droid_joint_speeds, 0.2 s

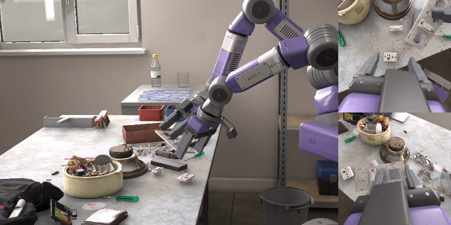R joints 0 37 -39 120 -34 -42 2, 531 -387 115, 83 -10 -55, 4 -97 24, 54. L joints -21 68 14 68 -24 31 -28, 561 -201 98, 23 -45 -86, -93 -36 -6, 82. Torso joints 49. Camera 1349 1157 572, -46 -86 -22, -88 48 -3

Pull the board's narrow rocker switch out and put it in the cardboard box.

[0.00, 0.00, 0.00, 0.00, 0.00, 0.00, 0.00, 0.57, 0.41, -0.12, 0.47, 0.54, -0.05, -0.65, -0.54, 0.12, 0.000]
